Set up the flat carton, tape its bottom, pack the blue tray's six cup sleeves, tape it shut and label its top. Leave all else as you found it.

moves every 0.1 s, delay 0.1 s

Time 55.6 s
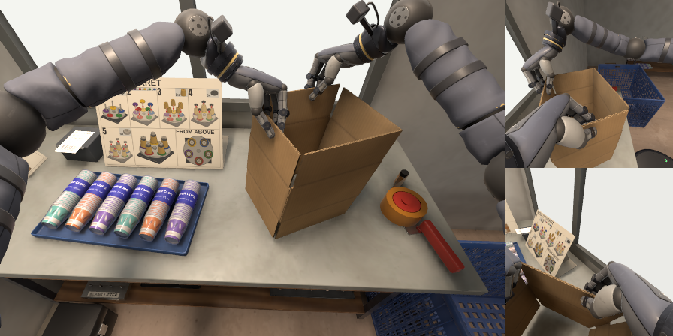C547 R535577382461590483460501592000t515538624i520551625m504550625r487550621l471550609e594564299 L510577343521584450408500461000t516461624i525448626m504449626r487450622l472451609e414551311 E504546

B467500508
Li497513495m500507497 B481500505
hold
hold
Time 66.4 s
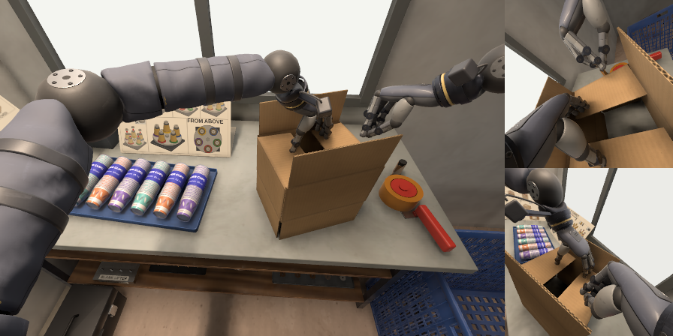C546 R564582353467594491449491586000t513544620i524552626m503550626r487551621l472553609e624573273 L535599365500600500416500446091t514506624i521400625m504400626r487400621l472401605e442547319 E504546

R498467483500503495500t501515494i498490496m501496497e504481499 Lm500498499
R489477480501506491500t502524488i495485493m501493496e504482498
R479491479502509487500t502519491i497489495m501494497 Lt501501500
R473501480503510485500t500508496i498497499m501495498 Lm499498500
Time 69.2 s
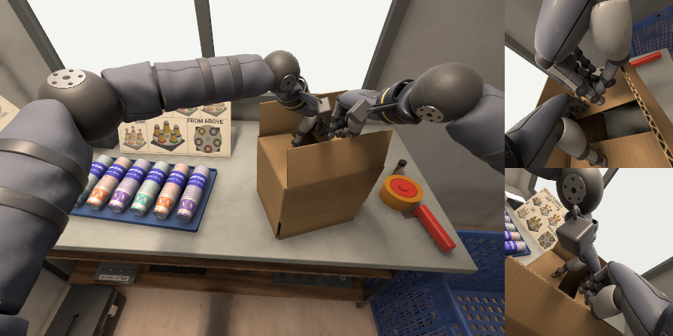C546 R546583352494597521470478593000t515547618i527552626m504548625r487550621l472551609e620572279 L535599365500600500416500446091t515506624i521400625m504400626r487400621l473401605e442547319 E504546

Ri498500500
R500502501503500501500t495482503i499512501m499513501r501509500l500510500
R500506502509500503500t500486502i499514501m500511500l500510500e506505489 Lm499502500
R500508504514500504500t504489503i498511500m500511500r501507499e510510483
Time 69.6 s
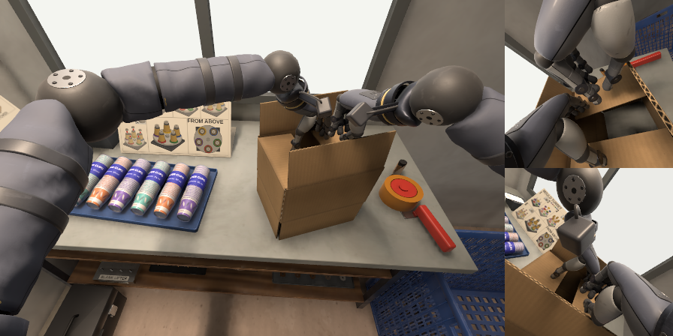C546 R546583352493596525470474592010t509532621i525557628m503556626r488556622l472558609e620572278 L535599365500600500416500446090t515505624i521400625m504400626r487400621l473401605e442547319 E504546

R499510505517499505500t506493503i498507499r500507500l500507500
R499515505518497504500t507497503i498502499 Lm500501500
R500522506517494502500t508500503i499500499l500503500
R500528504514491498500t508500502 Lt498499501l496498499
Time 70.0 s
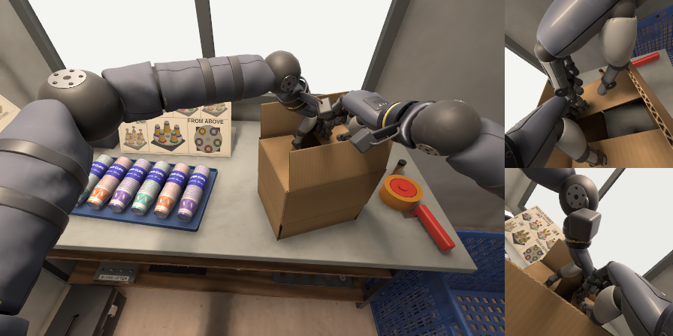C546 R545582356487587547469451582021t513529624i522566627m504564626r488564621l472567609e624576273 L536599364500600500415500447088t516504624i521400625m504402625r488400621l476402605e442547320 E504546

R502531501510487494500i499499499
R502534499506484492500m501503500 Ll493497499
R504534498504483492500t502487502m501504501 Lt498499500m499499500l492494498
R506534497502483491500t501483503m501506502 Ll488494498
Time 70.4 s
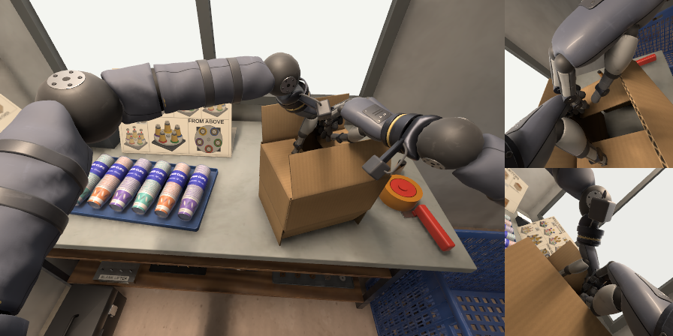C546 R545585355486583553449448568006t519542623i521564626m503560624r488564622l472567609e628575267 L536599363502600500414502448089t515505625i521400625m504402625r489398621l483406606e442547321 E504546

R507535497501484491500t501478503m501507502 Lm499498499r498502501l486492498
R510537497502487493500t503475503m501506502 Lt498500499m500499500l485492498
R512540495503491496500t504472503m501504501 Lm500499500l484491497
R505503505499500501500t505474503i500495500m500498501r500498501l500495500 L504504505499500501500t498501499r497504501l482489496 B500500500
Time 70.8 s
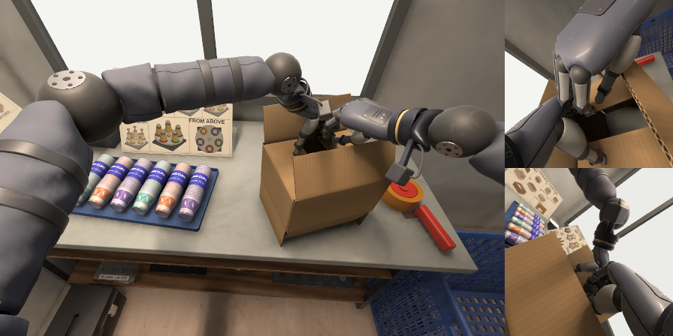C546 R546586352488586549427459555007t514544623i521564626m505566626r488563621l472567609e631568266 L537598363502600501414502449089t515504625i521400625m504401625r490398621l483406606e443547320 E504546

R506503508499503503500t506472503m499494500r500497501 Ll481490496
R505508511t505483501m499493499 Lr498503501l482490495
Rt501495500r499499500l500499500 Lt501500500m501500501l488494496
Rt500502500 Lt503499501m501500501r500499500l489495496
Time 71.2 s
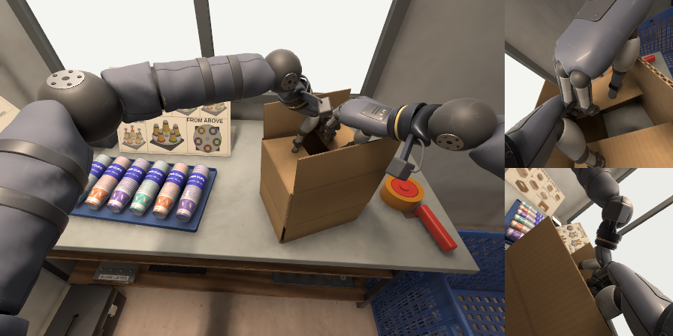C546 R545587352489588546428461557028t519517626i521560626m504561626r488560622l472562609e628567265 L537598362502600500413501450091t512506624i521400625m503400625r487401622l469398604e441547318 E504546

Rt499506499 Lm501501501l492496497
Rt498509499r500501500 L499503502500499500500t503500501l495497497
R501500501t498505499i500505500m500505500r500505500l500505500 L500503502t503500500l497497498
R501491498t497504499 Lt504500500m501501500l498498498
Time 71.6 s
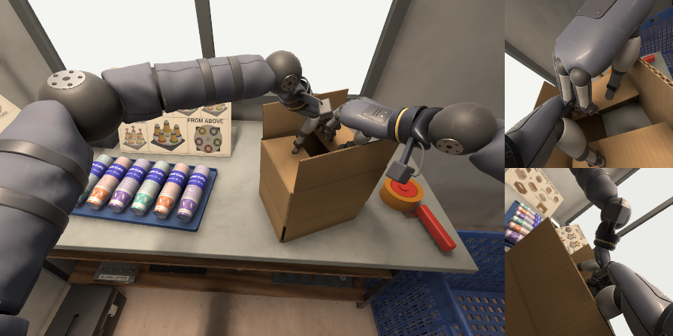C546 R545587352488587548428459556021t518524625i521560626m504560625r487560622l472562609e629568265 L537598362502600500414501450091t513506624i521400625m504400626r487400622l465397603e442547319 E504546

R502480496t498502499r500505500 Ll498499498
R502473495499502500500t498503499 Lt504499500m500501500l499502500
R502471494497504500500 Lt503499501m500501500l496502501
R502470491493507500500t499502500 Ll500502501
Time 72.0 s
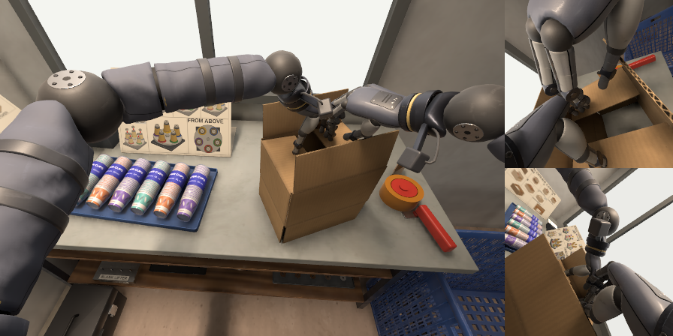C546 R546579350488587548429459557022t515527624i521564626m504564625r487565622l472567609e629565265 L537598362501600500414501449091t515507624i521400625m505400625r487400622l465397602e442547319 E504546

R503470490488510500500r500499500 Lt502498501l498502501
R504478488486512500500t500501500e496481511 Lm500501500l502502501
R506489487486513500500 Ll500503501
R507496486486513500500 Lm499501500l502500500
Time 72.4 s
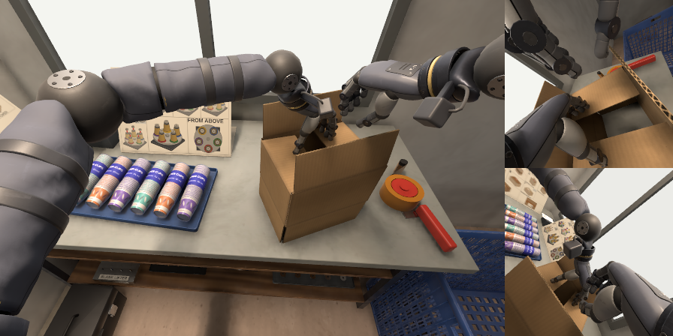C546 R548567344495594533440470575021t515529624i521564626m504565625r487565622l472567609e628558269 L537598363502600500414501449091t516506625i521400625m505400625r487400622l466399603e442547319 E504546

R507500486486512500500 Lt501499500l505502501
R507501486486512500500 Ll506500501
R507502486486512499500 Ll504502501
R506501489489510499500 Lt501498500l502503502
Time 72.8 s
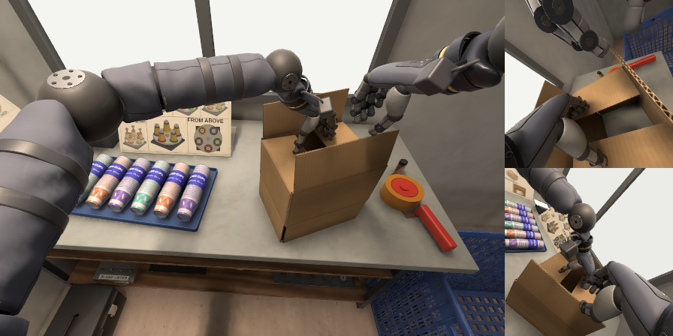C546 R551566337499599513456488589020t515529624i521564626m504565625r487564622l472567609e627554271 L537598363501600500414501449091t516506624i521400625m504401625r487400622l471400604e442547319 E504546

R504501493493506500500 Lm499501501l501500500
R502500497496503500500 Ll501500500
Lt500498500l500499500
hold
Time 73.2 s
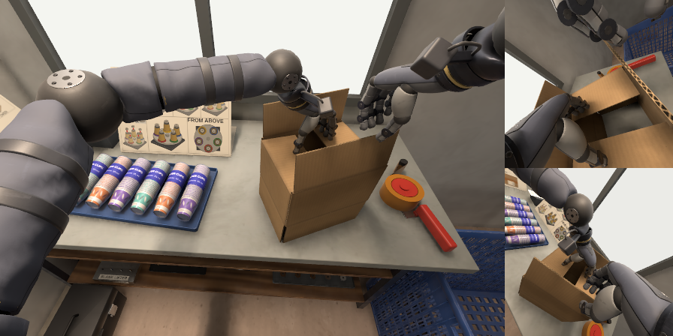C546 R553567334500600503464497593020t515529624i521564626m504565625r487564622l472567609e626552272 L537598363501600500414501449090t516506624i521400625m504401626r487400622l473403606e442547319 E504546

hold
R499503505t500503500i500496500m500496500r500496500l500496500 L499503500497500499500
R498504509t500504500i500494500m500495500r500495500l500495500 L499504501494500498500
R498505510t500504500i500494500m500495500r500495500l500495500 L499505502493500498500t500498501m501500500
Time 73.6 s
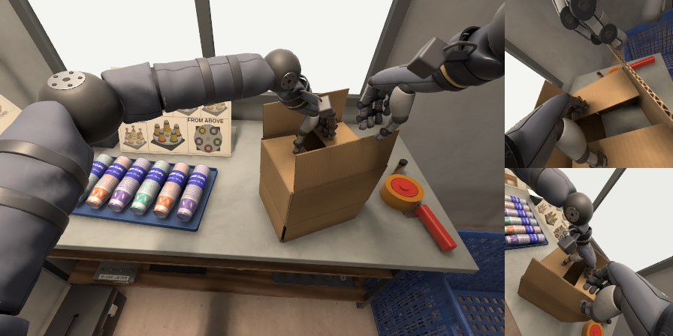C546 R553567335500600503464497593017t515531624i521562626m504563625r487562622l472565609e625552273 L537598363503600498414501449090t515506624i521400625m503401626r487400622l472401605e442547319 E504546

R498504509t500504500i500494500m500495500r500494500l500495500 L499505502493500498500
R499503506t500504500i500494500m500495500r500495500l500495500 L499505501494500498500
Rt500504500i500494500m500495500r500494500l500495500 L499505500495500498500
Rt500504500i500495499m500494499r500495500l500495500 L499504500496500499500t499498500
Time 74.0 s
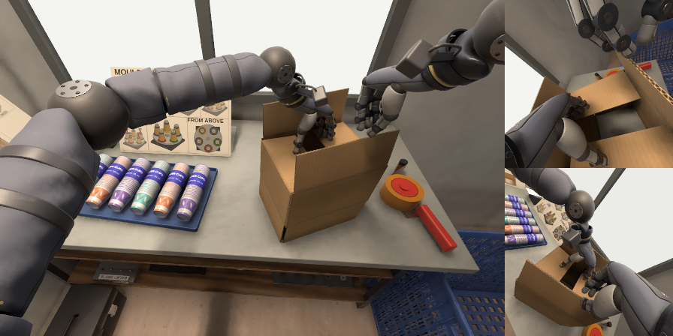C546 R552569338500600503464497593005t515536624i521555626m504556626r487556622l472558609e624553275 L537598363506599489414499449090t516506624i521400625m504401625r487400622l472401605e442551319 E504546

Rt500504500m500495500l500495500
Rt500504500 L500505500498500500500
Rt500505500i500499500
Rt500504498i499498499m500499499
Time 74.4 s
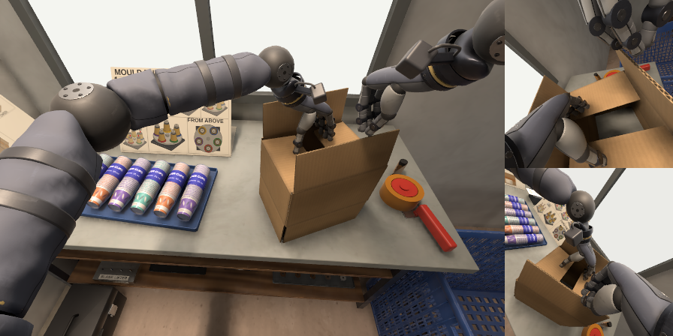C546 R552569338500600503464497593000t515540625i521551625m504551626r487551622l472553609e624553275 L537598363507599486414498449090t515506624i521400625m504400625r487400622l472401605e443552319 E504546

Rt502514495i499491497m500496498 Lm501500500
Rt502516494i499490497 Lt500498501
Rt501506498i500495498m500499499
Rt501502500i499497499m501500500
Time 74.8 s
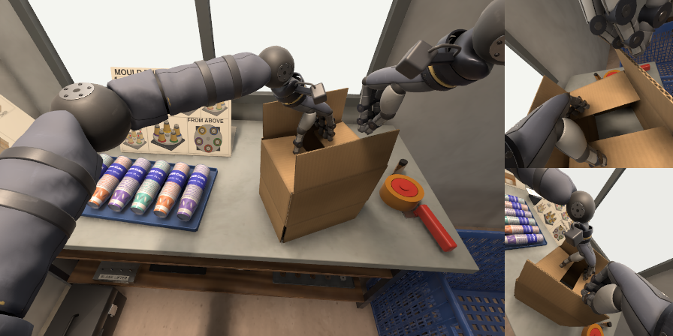C546 R552569338500600503464497593000t515543624i521551626m504549625r487551622l472553609e624553275 L537598363507599486414498449090t515505624i521400625m504401625r487400622l472401605e443552319 E504546

hold
R500501501t501503499 Lt500499500l500501500
R500508500t501503499i500497499
R501516500
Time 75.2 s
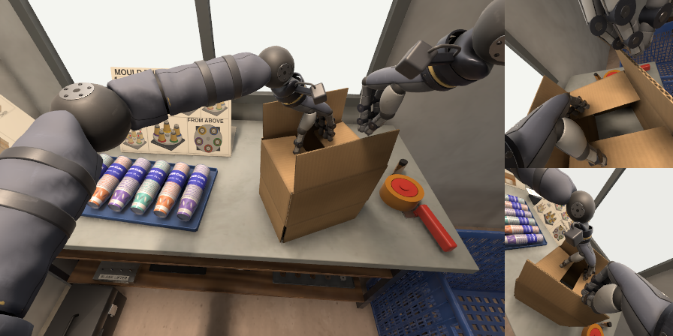C546 R552569338500600503464497593000t515542624i521552626m505550625r487551622l472553609e624553275 L537598363507599486414498449090t515505625i521400625m504401625r487400622l472402605e443552319 E504546

R501518501 Lm500501500l500498499
R499514504 Ll499497499
R496512510
R494514516500499500500 Ll499500500
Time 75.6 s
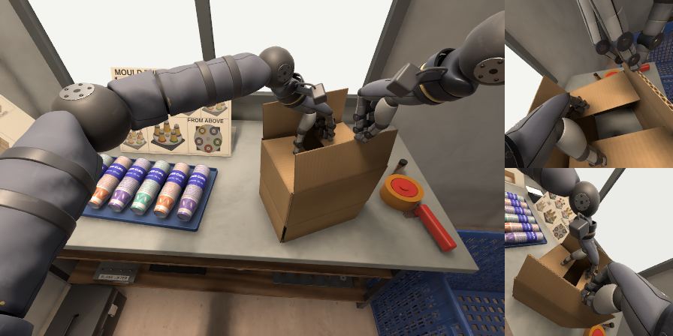C546 R552574339500600504464496593000t515541624i521551626m505549624r487551622l472553609e625555274 L537599363507599486414498449090t515505624i521400625m504400625r487400622l472399604e443552320 E504546

R494516518502499501500 Ll500503501
R494517517505500502500 Lt500499500
R496517514509500504500
R497516511511500505500e508510488 Ll500501500
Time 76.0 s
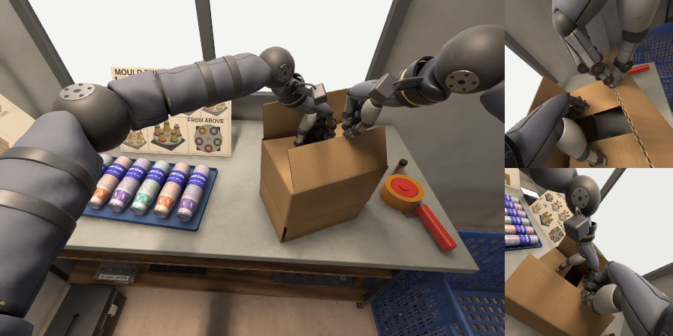C546 R549578347498599511464488592000t515541624i521551626m505549624r487551622l472553609e623558277 L537598362507599486414499449090t515506624i521400625m504401625r487400622l473402605e443552319 E504546

R498513507509500504500i500497499m500499501r500497500l500499500 Ll500502501
R498510505506500502500m499500500r500499500l500500499
R499507503503500501500l500501500 Lm499500500l501505502
Rm500501500l500501500
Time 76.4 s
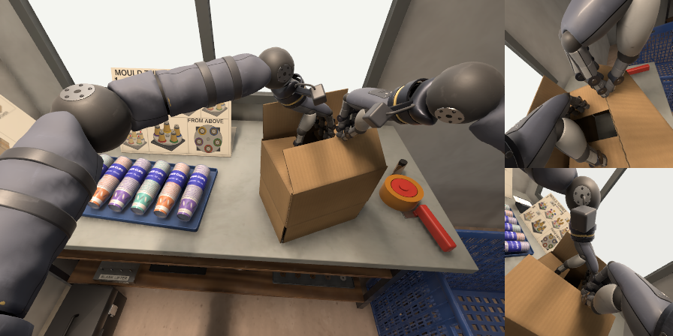C546 R548581350493597523465476590000t515541624i521551626m504548625r487550622l473552609e625561273 L537599363507599486414498449090t515506624i521400625m504401625r487400622l473404606e443552320 E504546

Rr500501500 Ll501503501
Lt499499501l499495499
R500504501501500500500 Lm499501501l498493498
R499507503506500502500t500499499i500501499m500504500r500504500l499503500 Ll499494498
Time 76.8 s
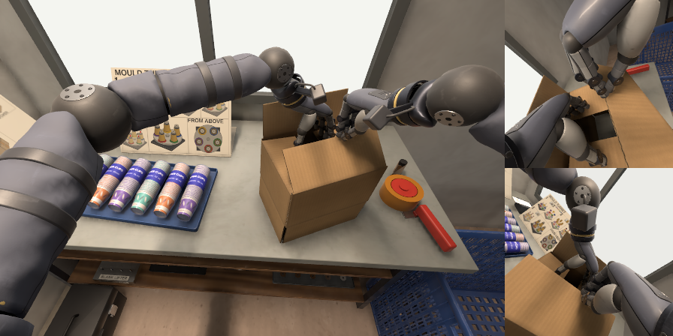C546 R548582350492597525465474590000t515541624i522552626m504549624r487551622l473553609e626562273 L537599363507599486414498449090t515505625i521400625m504401625r487400622l473404606e443552319 E504546

R499510504511500504500t500493500i500508501m500507501r500507500l499508500
R499511505514500505500t500489500i500512500m500511501r500512500l500511500 Lt500499500i500502500m500501500
R499511506517498505500t500490501i500511501m500510501r500510500l500509500 Lt501495501i499505501m501502500
R499511507517495504500i499508499m500511501r500507500l501506500 Lt502492501i499505501m501503500
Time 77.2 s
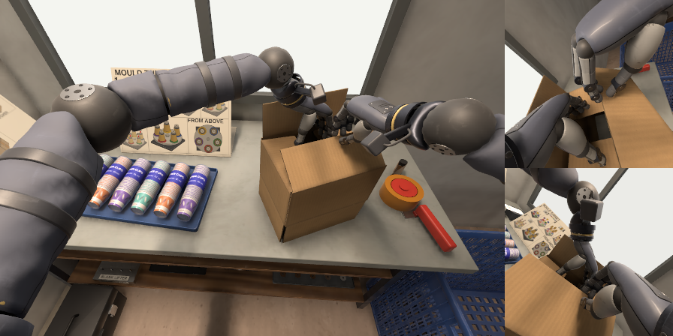C546 R547584352488591539466459585005t515536624i521558626m505552623r487558622l472561609e628566268 L537599363507599486414498449089t513505625i521401625m503401625r487400622l473401605e443552319 E504546

R500512505515493501500t500496500i499503499m499510501l500503500 Lt502494501i500503501
R501514502511489497500t499496500m500505501 Lt502496501i501500500m500501500
R502515499507485493500m500501501 Lt501500500i500498500
R503514497503484490500t499494501 Lt501501500
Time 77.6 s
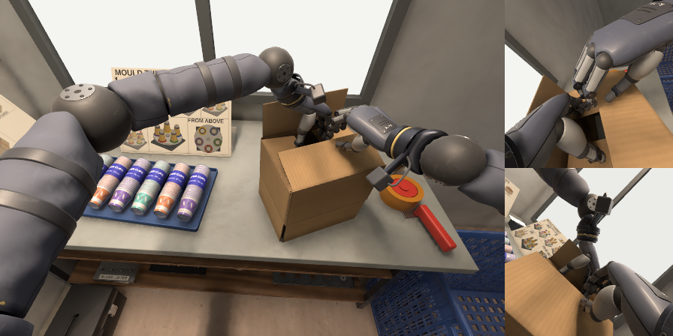C546 R547588353481580556455442568017t516534623i521565625m504566625r487565622l472567609e630571261 L537599363507599486414498449082t514501626i521405626m504402625r487400622l473401605e443552319 E504546

R504513496501484489500t499492502 Lt501502499i500498499m500499500
R505512495501484489500t499491502 Lt501503499
R505511495500486490500t499490503 Li500498499
R505512495500489492500t500489503
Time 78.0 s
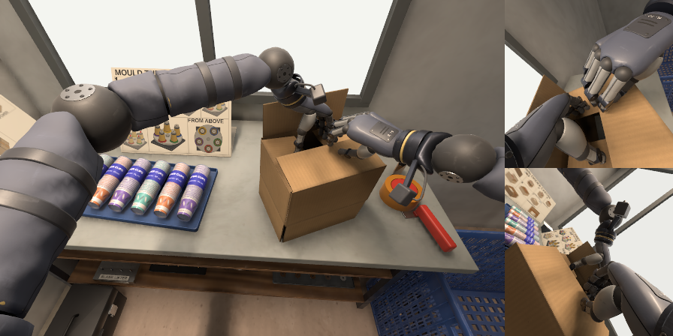C546 R548592351480582554434448554015t515534623i521565625m504564625r487565622l472567609e632564258 L537599363507599486414498449084t514502625i521403626m504403625r487400622l473401605e443552319 E504546

R505512495500492495500t500488503 Li500499500
R504509497500496497500t501487502e501493498
Rt501486502e500495500
R502506501t502485502 L499503502
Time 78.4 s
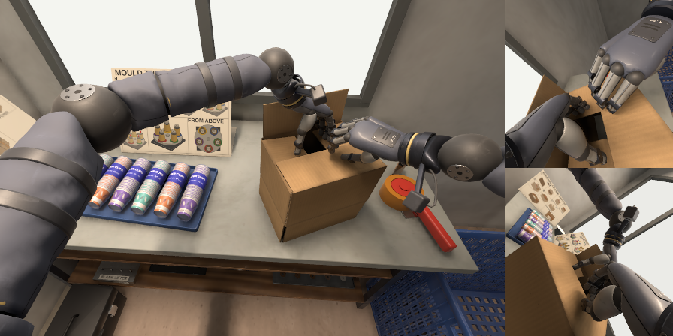C546 R549595349481583553423453544016t514534623i521565625m504564625r487565622l472567609e633560257 L537599362507599486414498449086t516503625i521402625m504403625r487400622l473401605e443552320 E504546

R502506501t502485503
Rt503484503 L499500502
Rt503483503 L499487502t499503499i500498500m500497500r501499500l500499499
Rt503482503 L498472503500501500500t499505499i500496500m500495500r501497500l499497499e499483498
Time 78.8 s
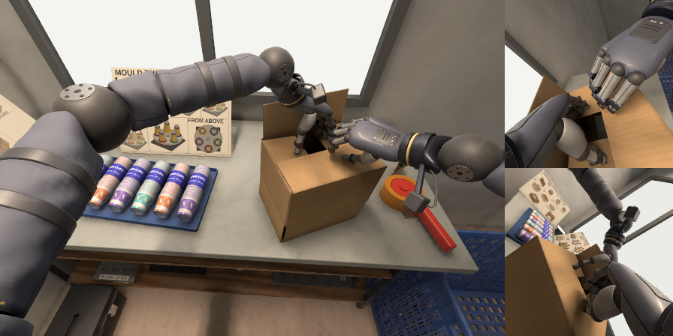C546 R549595349481582553423453544016t513533623i521565625m504564625r487565622l472567609e633560257 L537598362507599485414498449087t516504625i521402625m504402625r487400622l473401605e443552319 E504546

Rt504481503 L494465504502503498500t499506499i500497500m500494500r500495500l499496498
Rt504481503 L488465506504506496500i500497499l499497498
Rt504481503 L478474510508511494500t500502500l500498499
Rt504480503 L469483514510515492500i500498500
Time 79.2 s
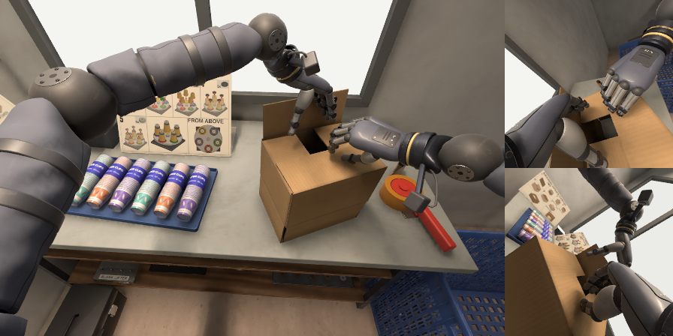C546 R549595348481582553423453544017t514532624i521565625m504564625r487565622l472567609e633560257 L533583364510599490411504455096t515510624i521397625m504396625r487395622l473398603e440546319 E504546

L466488516511516492500l499498499
Rt504480503 L466489517511516492500
Rt504480502 L467489516511517492500l499500500e477512496
Rt504480502 L467491517511516492500r499501500
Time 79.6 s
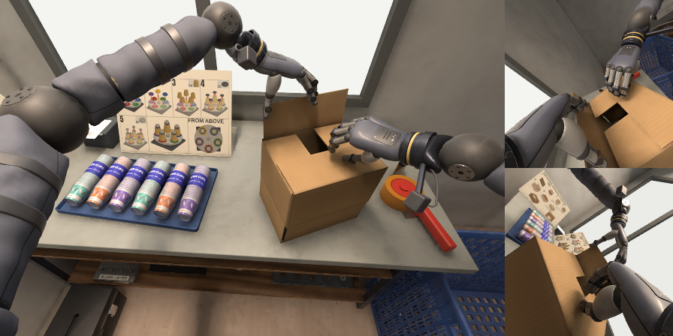C546 R549594348481582553423453544019t515531624i521565625m504564625r487565622l472567609e634560257 L519577371521598503404521481096t516510624i521396625m504396625r488395622l472397603e428552318 E504546

Rt504480502 L471501519509513493500
L476513521507510495500
L486523519504506497500
L495528512
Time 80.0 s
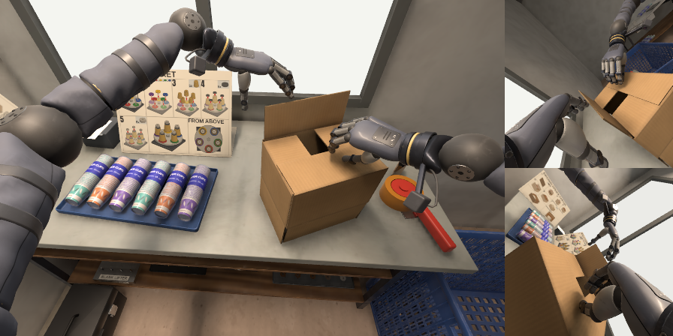C546 R549594348481582553423454544020t515529624i521565625m504564625r487565622l472567609e634560257 L507579379532594511405532502096t515510624i521396625m504396625r487395622l472398603e423559317 E504546

L503520498
L508508484
L509503477
Rt503481502 L510504476e484499495
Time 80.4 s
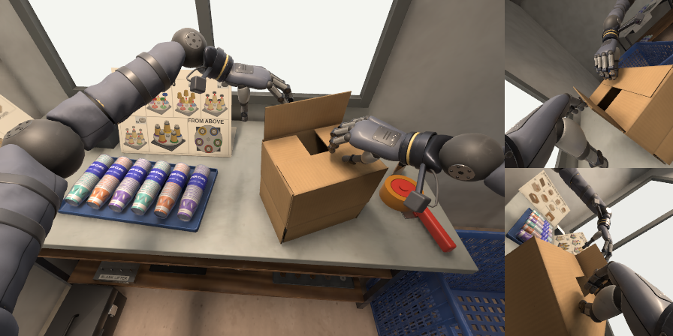C546 R549594348481582553423454544021t516529624i521565625m504564625r487565622l472567609e633560257 L508585376533594511405532503096t515510624i520396625m504396625r487395622l472398603e421564316 E504546

L510508477e487500496
Rt502482502 L510512478
L510517479
Rt501485501 L509521480
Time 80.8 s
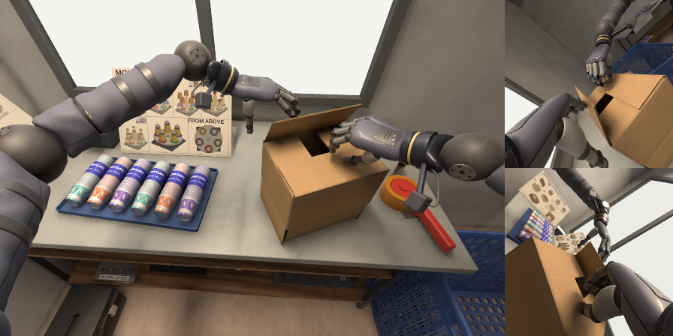C546 R549594348481583553423454545023t517526625i521565625m504564625r487565622l472567609e634560257 L511588366533594512406533502096t515510624i517396624m504396625r487395622l472398603e415565315 E504546

L507523482i504500500
Rt500486501 L505524483i505500500
Rt500486502 L502523483498502500500i505501501
Rt499487502 L499522482497501499500i506502501
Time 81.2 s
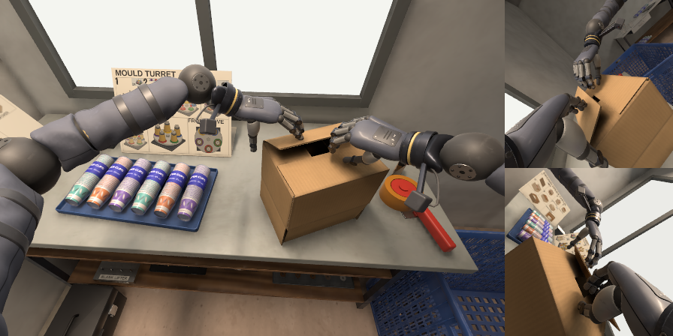C546 R549594348481583553423454545023t517527624i521565625m504564625r487565622l472567609e633560257 L513596358533594512406533502096t515510624i518393623m504396625r487395622l472398603e411569312 E504546

Rt499487502 L498519481493501495500i506505502
Rt499487502 L498516480489501492500
Rt500487502 L498514483489501492500i503505502m500501501e491516491
L499512489492500495500i499502501e493511493
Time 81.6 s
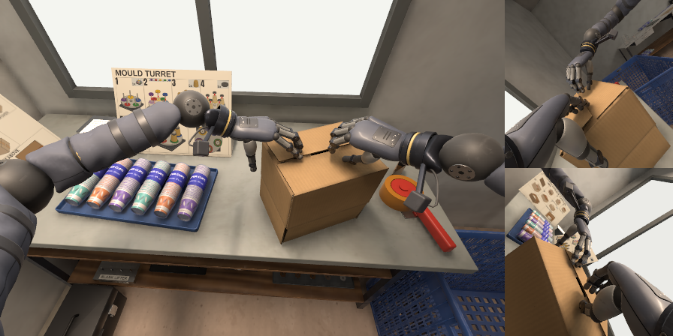C546 R549594348481583553423454545020t515529624i521565625m504564625r487565622l472567609e634560257 L512602349543590501410543498096t515511624i524396625m503393624r487395622l472398603e406577308 E504546

L500511494495500498500i497499500m501504501e498509496
L501512499m501505501e501507498
L501510501i498500500m501506501e502503500
Li498501500e501501500
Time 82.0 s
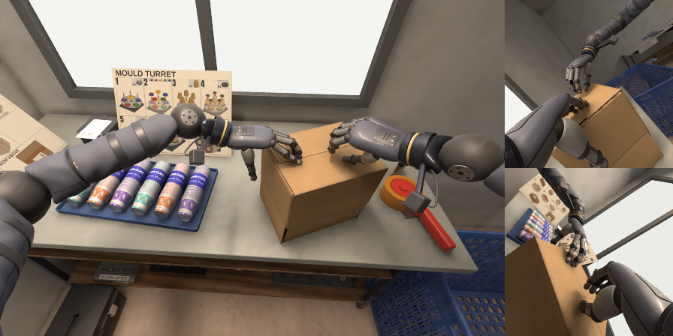C546 R549595348481583553423454545020t515530624i521565625m504564625r487565622l472567609e634560257 L512605347547588497412547495096t515511624i522395625m503392625r487395622l472398603e404581306 E504546

Lm502508502
Lr501501500
R502508503498501500500t501481501i500505500m500505500r500505500l500505500 Lm502509502
R501502503496508500500t502470500i500513500m500513500r501510500l500513500e498509503 Li498503501m502510502
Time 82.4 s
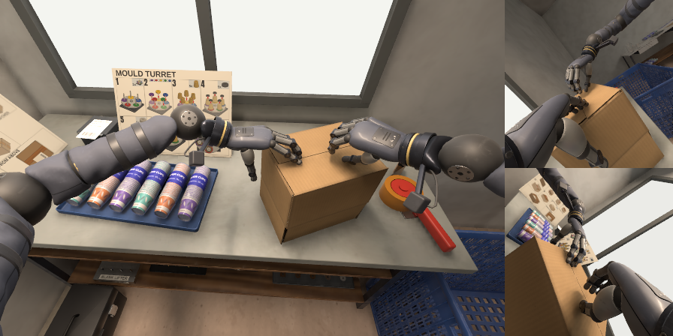C546 R549595348481583553423454545020t515530624i521565625m504564625r487565622l472567609e634560257 L512605347548588497412548495096t515511624i521394624m503392625r487395621l472398603e404581306 E504546

R501495503495515499500t502464498i500515500m500514500r500516500l500516500 Lm502511502
R502488503495522499500t502466497m500512500r500511500 Lm500512502
R503484505494526499500t503474496m500506500r500507500 Li499504501
R516485515495528501500t501494499 Lm499512502
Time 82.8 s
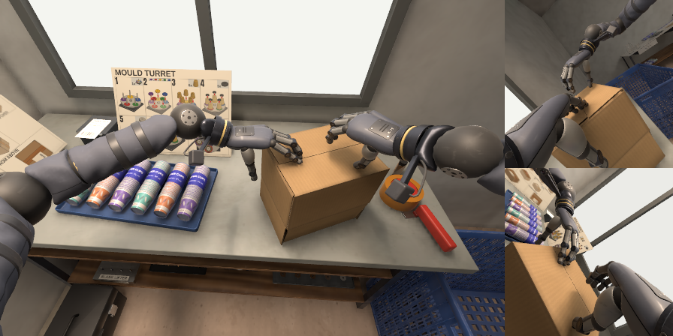C546 R550590348495587550437459566069t516496623i521580625m504580625r487580622l472583609e632562259 L512604346548588497412548496096t515511624i520395624m505393625r488395621l472398603e403581305 E504546

R533491526495528501500t499513502 Lm499512502
R544497532494528502500t498518503 Li500503501m500513502
R546498534494528502500t499516501 Li501504501
R545501530494528502500 Lm500514502
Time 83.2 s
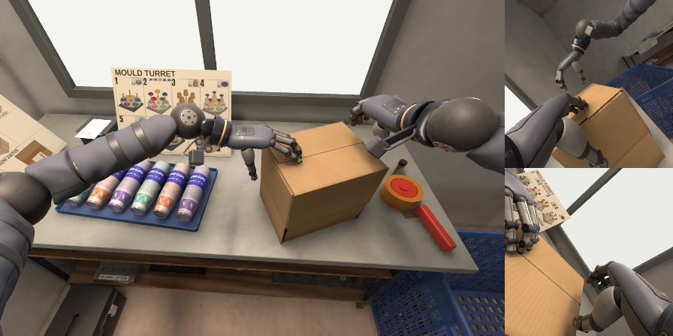C546 R565587359512591540472465589060t515506624i521581625m504581625r488582622l472584609e629562266 L512604346548588497412548495096t515511624i520396624m504393625r488395621l472398603e403581305 E504546

R543504523495528502500t500504500 Li501504501
R539510510496527503500 Li500506502m499514502
R536517497496527505500 Li500507502
R534522489497528505500 Li500508502m499515502
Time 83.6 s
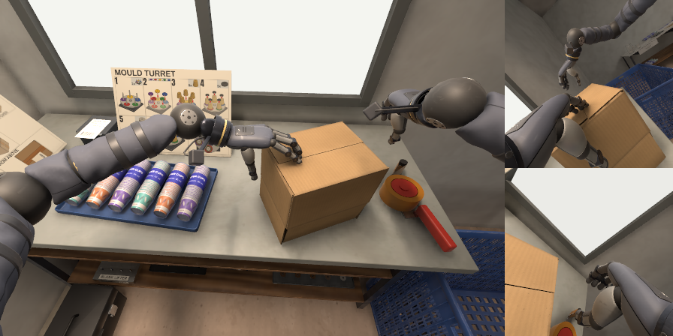C546 R584590365521594525513472595054t515512624i521581625m504581625r488582622l472584609e626562271 L512604346548588497412548495096t515511624i520397625m505394625r488395621l472398603e403581305 E504546

R532524485497528505500e502503496 Li501509502
R531525484497527506500 Li501509502
R532524484498527506500 Li501510502
R532525483497528506500 Li501511502
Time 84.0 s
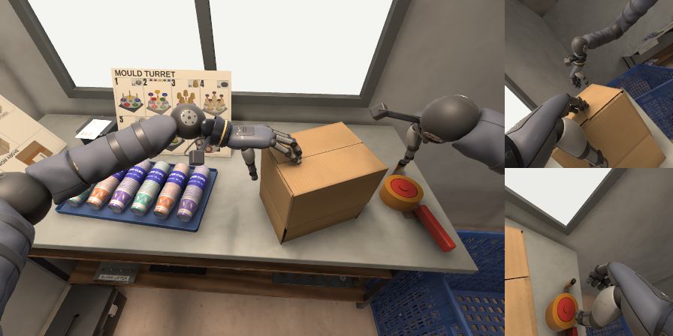C546 R598601358520597513553478582054t515512624i521581625m504581625r488582622l472584609e627565269 L512604346548587497413548495096t515511624i520399625m504395625r488395621l472398603e403581305 E504546

R532525483497527506500e502501496 Li501512503m499514501
R531526484497527506500 Li501513503
R530526484497527506500 Li501512503
R525531487498525505500 Li501511502
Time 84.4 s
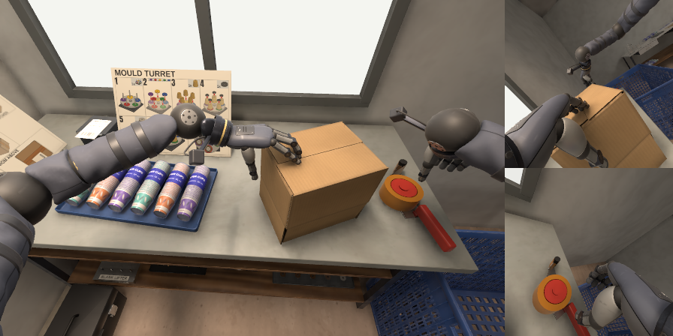C546 R612612349513599502584488553054t515512624i521581625m504581625r488582622l472584609e628566267 L512604346549587497413548495096t515511624i521400626m504396625r488395621l472398603e403581305 E504546

R519537490500522504500
R514541493501520504500
R512541494501519504500
R509535496501515503500 Lm500512501
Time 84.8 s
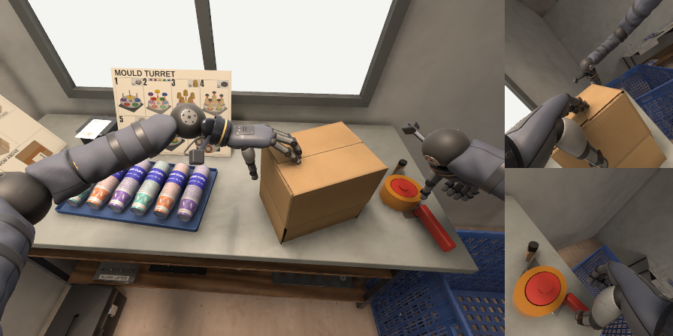C546 R620628345506600499597495522054t515512624i521581625m504581625r488582622l472584609e627572267 L512604346549587497413548495096t515510624i521400626m504396625r488395621l472398603e403581305 E504546

R507526497501511502500e497506503
R503514498501506501500
R501504500500502500500
hold
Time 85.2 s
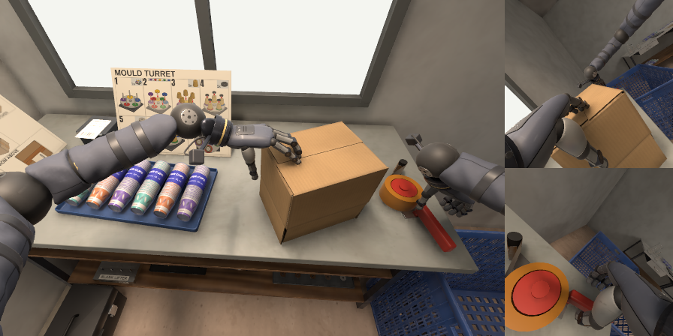C546 R622638343503600499600497508054t515512624i521581625m504581625r488582622l472584609e626575268 L512604346549587497413548495096t515510624i521400626m504396625r488395621l472398603e403581305 E504546

R499500501
Lm499511501
hold
hold
R499500501
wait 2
R498508501t500502500i500497500m500497500r500497500l500497500 Lm500510502
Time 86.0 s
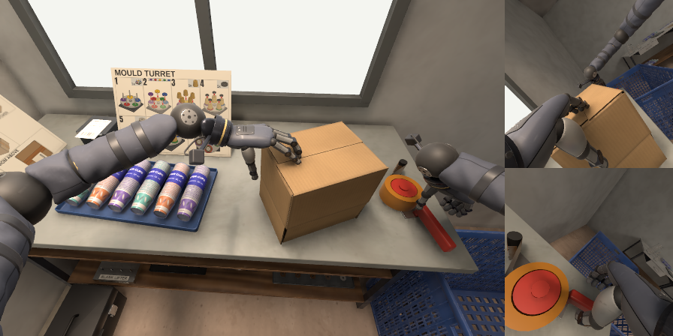C546 R622638343503600499600497508054t515512624i521581625m504581625r488582622l472584609e626576268 L512604346549587497413548495096t515510624i521400626m504396625r488395621l472398603e403581305 E504546

R498515500t500505500i500495500m500495500r500495500l500495500
R499518499m500495500r500495500l500495500
R500517500t500505500i500495500m500495500r500495500l500495500
R500516500t500504500i500496500m500495500r500495500l500495500
